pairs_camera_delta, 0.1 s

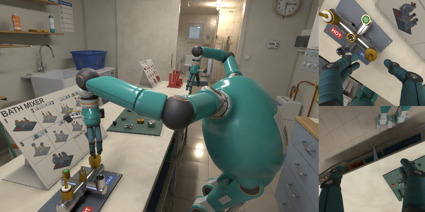R 236 -134 1347, -4 94 34, -58 25 -78, 126, tips 0 -75 146, 12 74 147, -12 74 147. L -229 140 683, -3 95 30, -44 -28 85, 55, tips 0 37 145, 12 -35 146, -12 -36 147. Base. Camera 501, 5 -94 -33

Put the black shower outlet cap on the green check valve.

R: position x=+0 y=+0 z=+0 | L: position x=-2 y=-24 z=+22 rotation rx=+0.1 ry=-1.9 rz=-0.7 grip=+1 thumb thumb_x=+0 thumb_y=+0 thumb_z=+0 index index_x=+0 index_y=+0 index_z=+0 middle middle_x=+0 middle_y=+0 middle_z=+0 | base forward=+0 left=+0 turn_left=+0.0
